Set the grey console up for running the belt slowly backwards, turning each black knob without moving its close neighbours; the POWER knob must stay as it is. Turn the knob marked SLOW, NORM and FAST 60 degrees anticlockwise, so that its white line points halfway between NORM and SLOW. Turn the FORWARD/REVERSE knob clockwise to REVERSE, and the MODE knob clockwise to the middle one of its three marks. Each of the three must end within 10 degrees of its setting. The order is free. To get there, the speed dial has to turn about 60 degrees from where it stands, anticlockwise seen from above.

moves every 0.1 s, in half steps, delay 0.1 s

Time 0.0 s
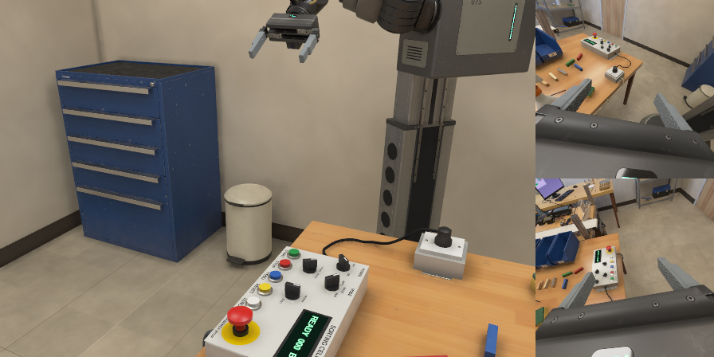C522 R504530504461551423410497544110e508478614 L688555486408540493496508600110e777526551

hold
R500504500 L500504500
R500516500e500516500 L500516500e500516500
R500534500e500534500 L500534500e500534500
R500550500e500550500 L500550500e500550500
R500560500e496562500 L500560500e500556500
R500556500e497558499 L500556500e500552500
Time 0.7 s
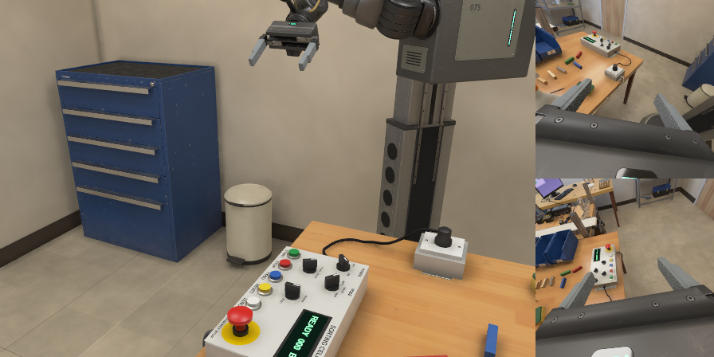C522 R504537504461551423410497544110e507486614 L688562486408540493496508600110e777534551

R500554500e497556499 L500556500e500552500
R500550500e500548500 L500550500e500550500
R501552502e500550500 L501552502e500552500
R500548500e500546500 L500546500e500548500
R500542500e503542501 L500542500e500544500
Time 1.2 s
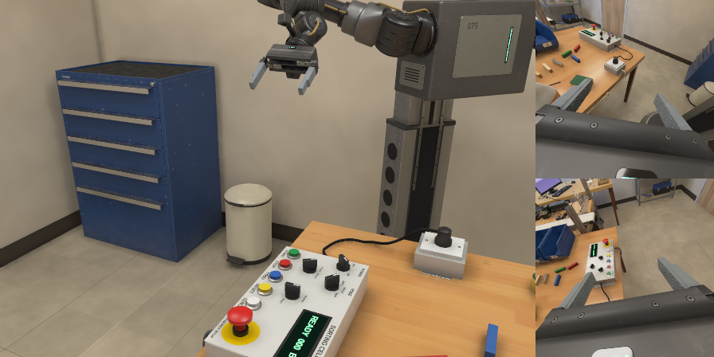C522 R504550504461551423410497544110e507498614 L688574486408540493496508600110e777546552

R500530500e506532500 L500530500e502540499
R501516502 L501516502
hold
hold
L500502500
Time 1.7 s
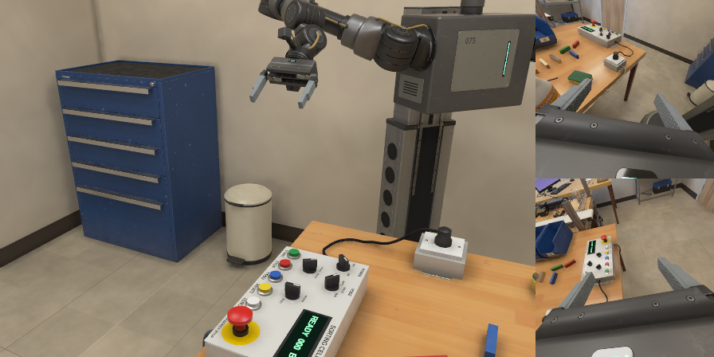C522 R504555504461551423410497544110e508503614 L689579486408540493496508600110e777551552

hold
hold
R505508479502496499490
R510518458504492499480
R517532425506486498500
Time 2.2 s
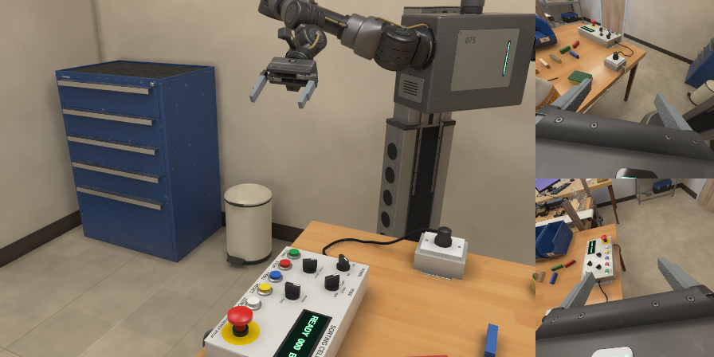C522 R504556502462551423409497542110e506503610 L689579486408540493496508600110e777551551

R520544407507482497475
R523552397507478497500
R524556399507478497490
R524558401507478497500
R523562403507478497490
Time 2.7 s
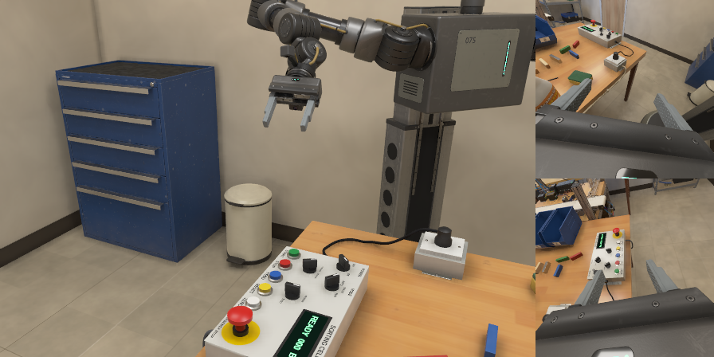C522 R509566482474556422404497529070e499510592 L688580486408540493496508600110e777551551

R523566403507478497500
R522570406507478497491
R522572410509478496500
R520574413507478497490
R520580418507478497500
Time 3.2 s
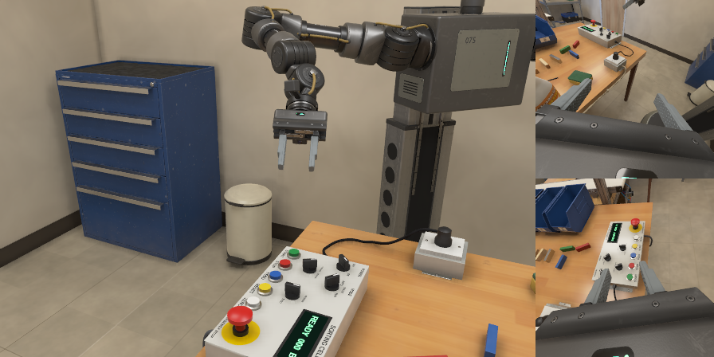C522 R514583458491563423401498510044e496522565 L688580486409540493496508600110e777551551

R519582420507480497500
R517588425508482499500
R516588430506484498500
R512578448
R508558465500496500500
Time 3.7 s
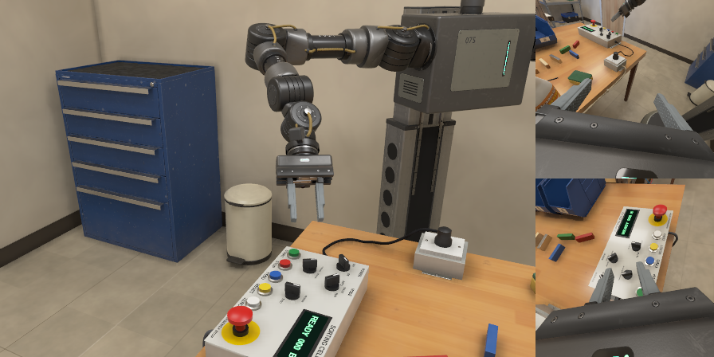C522 R519603440504568426400500494040e500533545 L688580486409540493496508600110e777551551

R502532484
R500512496
R500502500500500500500
hold
hold
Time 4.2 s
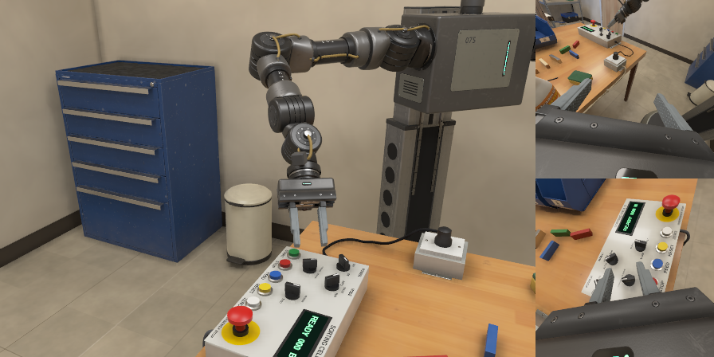C522 R519609436505568426400500494040e501535542 L688580486408540493496508600110e777551551

R500518500
R500534500
R501544502
R500540500
R499532503
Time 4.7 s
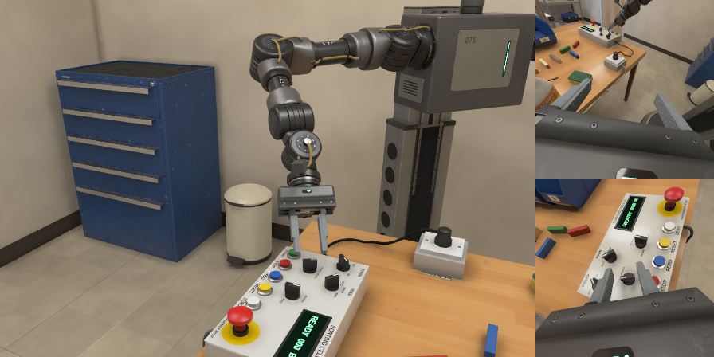C522 R520614436505568426400500493040e502537541 L688580486408540493496508600110e777551551

R500524500
R501514502
hold
hold
hold
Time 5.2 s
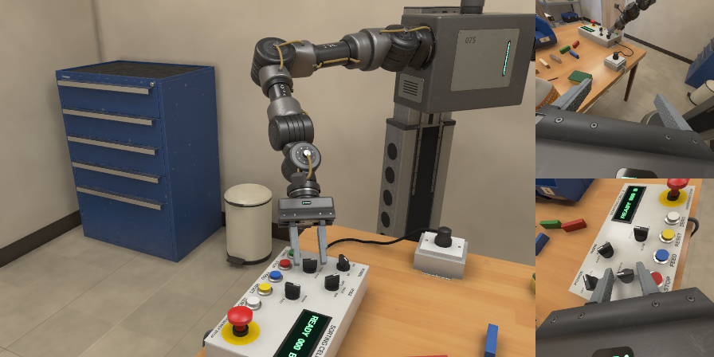C522 R520620436505568426400500494040e503538539 L688580486408540493496508600110e777551551

R500500500500500500460
hold
R500500500
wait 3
R500498500500506500500
R500498500500516500500
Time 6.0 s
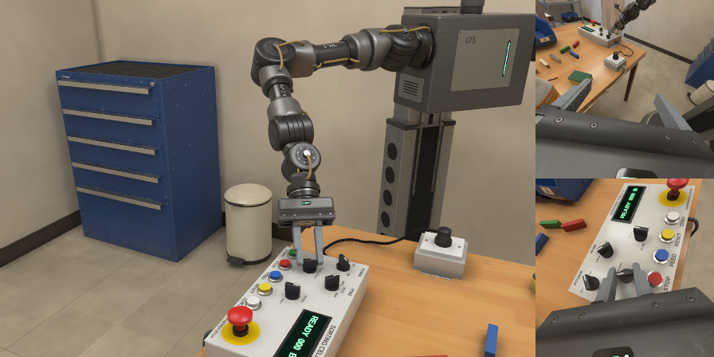C522 R519620436505568426400500494028e503539539 L688580486408540493496508600110e777551551

R498498501500526500500
R498498501500536500500
R498498501500542500500
R498498501500544500500
R498498501500544500500
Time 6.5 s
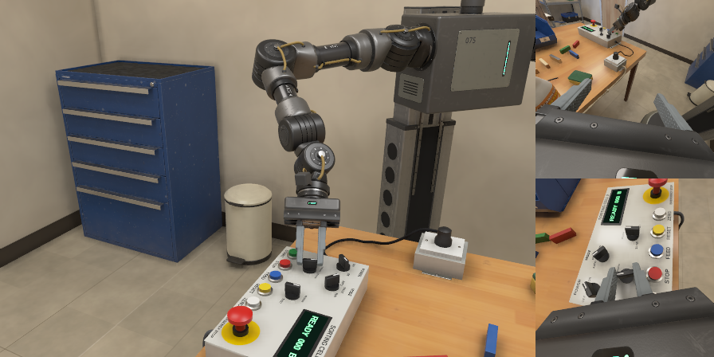C522 R519620436488568427401500516028e504540537 L689580486408540493496508600110e777551551

R498498501500544500500
R498498501500544500500
R498498501500542500500e529516453
R498498501501544502500
R499498503501544502500
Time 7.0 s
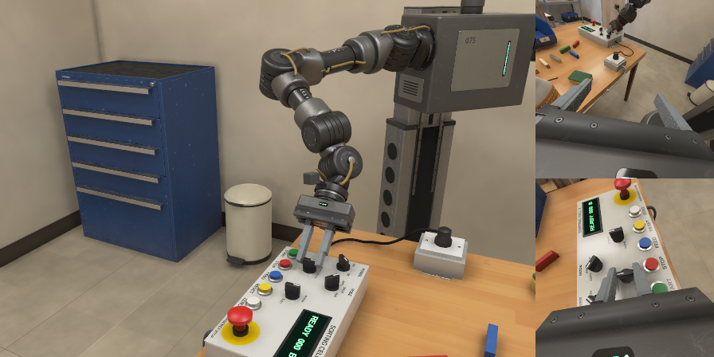C522 R518620437464568436413500550028e508544529 L688580486408540493496508600110e777551551

R499498503501544502500
R499500503501544502500
R499498503501540502500
R499500503501534502500
R499498503501524502515
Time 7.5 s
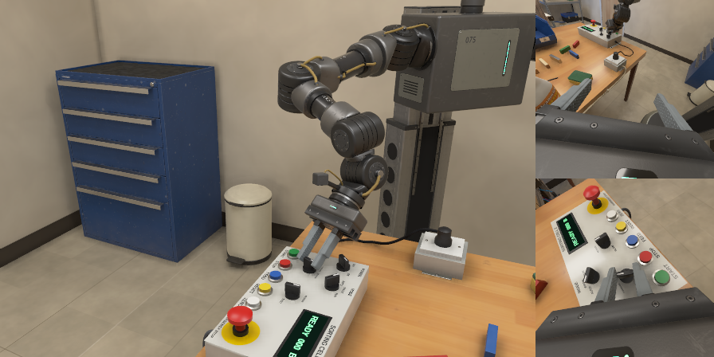C522 R518620437443568454438500578028e521550513 L688580486408540493496508600110e777551551

R501498502501512502512
hold
R501500502500500500500
hold
L500500500
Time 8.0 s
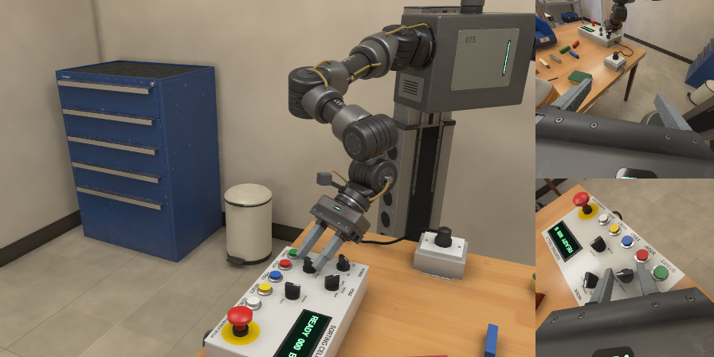C522 R518619437439568459444500583040e524551511 L688580486408540493496508600110e777551551

hold
R502500499
hold
hold
hold
R498480501
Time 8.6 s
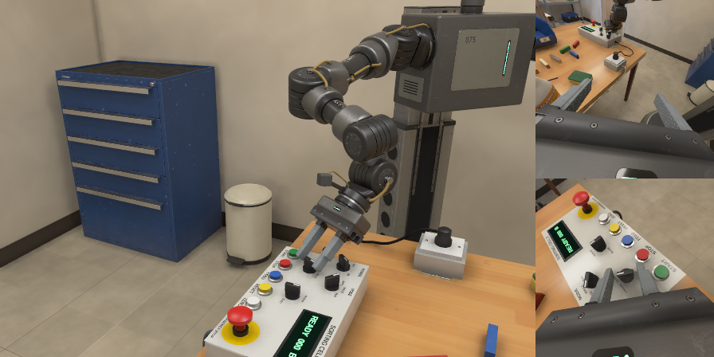C522 R518620437439568459444500583040e524551511 L689580486408540493496508600110e777551552

R497462499500498500500
R492450484498486501500
R487458466498472501500
R477470451499462503500
R474482442499458503500
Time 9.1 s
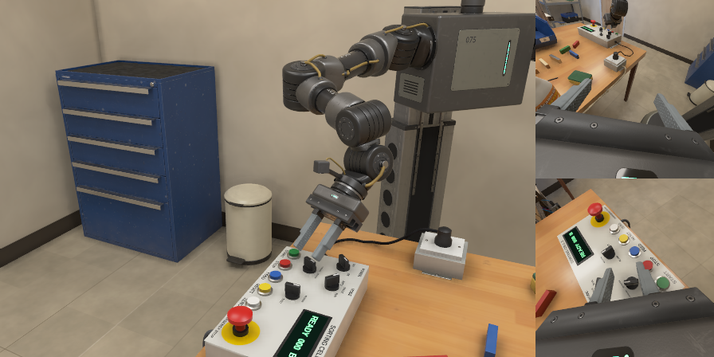C522 R516611432445567451433500575040e519547515 L689580486408540493496508600110e777551551

R472492438496458501500
R474500437496458501500
R475514441496458501500
R478526448494460502500
R485534467496472501500
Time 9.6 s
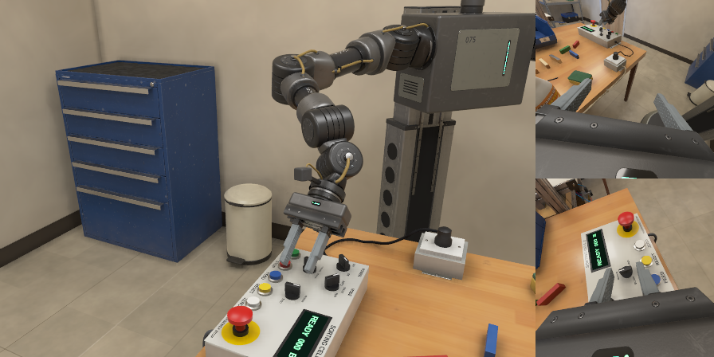C522 R510613418463566435413500550040e514546521 L689580486408540493496508600110e777551551

R492538486
R499534498
R501526502498500501500
R500514500
hold
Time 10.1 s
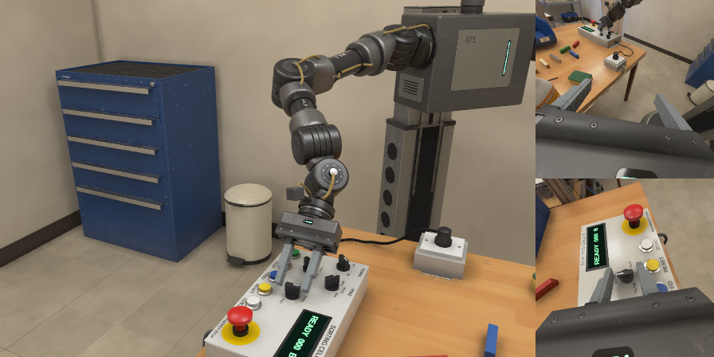C522 R509620416466565432410500544040e515549520 L688580486408540493496508600110e777551551

hold
hold
R503500501500500500460
hold
R500500500
hold
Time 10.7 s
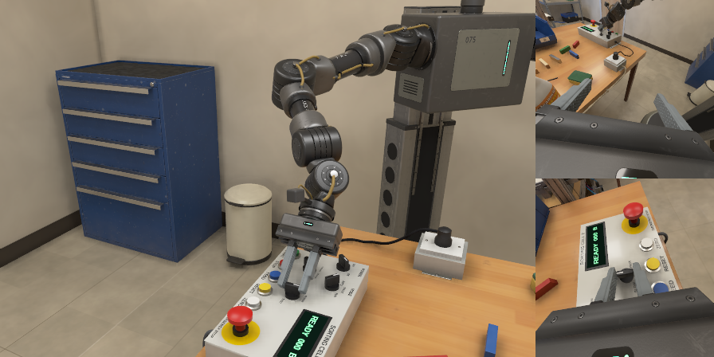C522 R509620416466564432410500544028e515549520 L688580486408540493496508600110e777551551

R500498500500498500500
R500498500500490500500
R500498500500478500500
R502498499500468500500
R502498499500460500500
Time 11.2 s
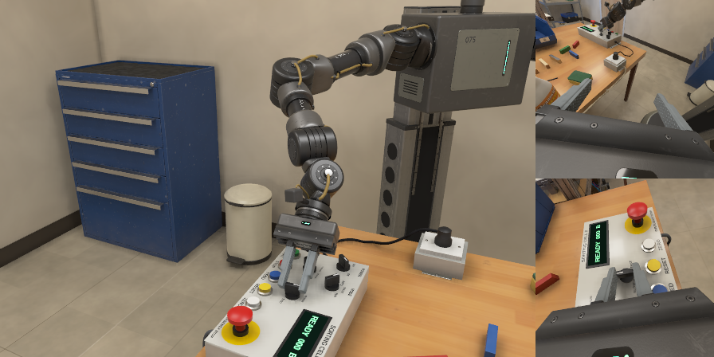C522 R509620416475565428406500533028e513548522 L688579486408540493496508600110e777551551

R502498499500458500500
R502498499500456500500
R502498499500456500500
R502498499500456500500
R502498499498456501500
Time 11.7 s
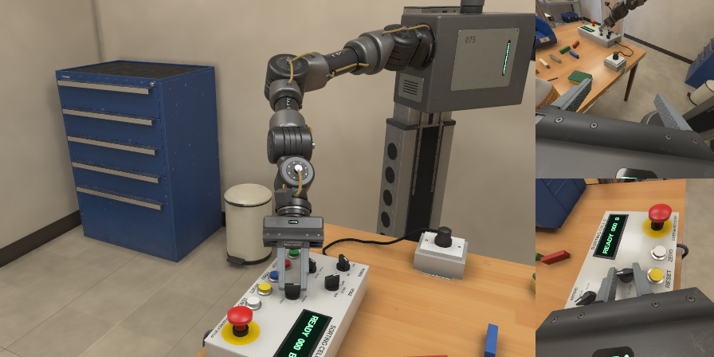C522 R510620416499565424400500502028e511547526 L688580486408540493496508600110e777551551

R502498499498456501500
R502498499498456501500
R504500499500458500500
R504500499500458500500
R504500499500458500500
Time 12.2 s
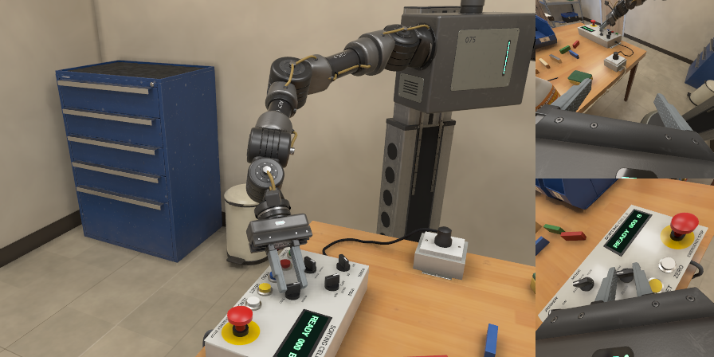C522 R510620416528565429407500463028e514549522 L688580486408540493496508600110e777551551

R504500499500462500500
R504500499500470500514
R502500499500484500512
R501500497500494500500
hold
